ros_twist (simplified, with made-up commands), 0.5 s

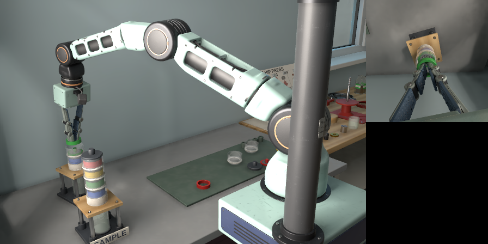R 710 249 998, 19 4 -98, -24 97 -1, 15. Base. Camera -412 620 1436, 76 -55 -34, -60 -80 -3

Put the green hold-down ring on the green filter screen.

twist: {linear: {x: -0.003, y: 0.001, z: -0.036}, angular: {x: -0.02, y: -0.01, z: 0.00}}
gripper: {position: 0.014}
cmd_vel: {linear: {x: 0.000, y: 0.000}, angular: {z: 0.000}}
